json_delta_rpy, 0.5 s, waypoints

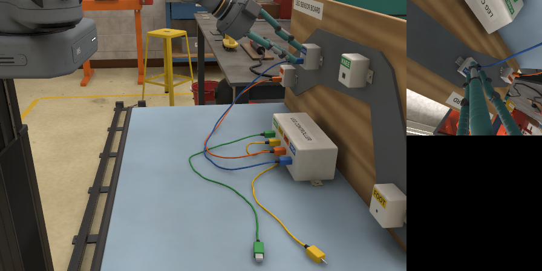R 643 147 233, 83 9 -55, -55 -5 -84, 28. Base. Camera 414 -881 460, 1 91 -40, 100 -1 0

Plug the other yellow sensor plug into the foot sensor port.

{"arm": {"position": {"x": -31.5, "y": -68.0, "z": 35.1}, "rotation": {"roll": 0.1, "pitch": -0.4, "yaw": -9.6}, "grip": 0.25}}
